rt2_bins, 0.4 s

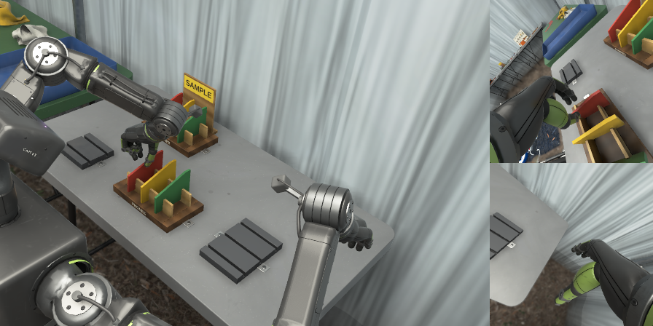R 417 -444 243, 0 -1 -100, 100 -1 0, 96, tips 15 -12 123, 21 106 124, 4 106 125, -13 107 122, -28 104 102. L 464 147 116, -2 7 -100, -4 -100 -7, 23, tips 15 -28 125, 23 -66 126, 6 -66 126, -10 -40 66, -21 -39 60. Base. Camera -253 -701 945, 65 47 -60, 64 -76 11

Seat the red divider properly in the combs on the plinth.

0 128 128 128 128 128 128 0 128 128 128 128 128 128 128 128 128 128 128 128 128 128 128 129 128 105 127 128 128 220 128 125 128 128 132 127 128 132 128 127 128 128 128 128 128 128 128 128
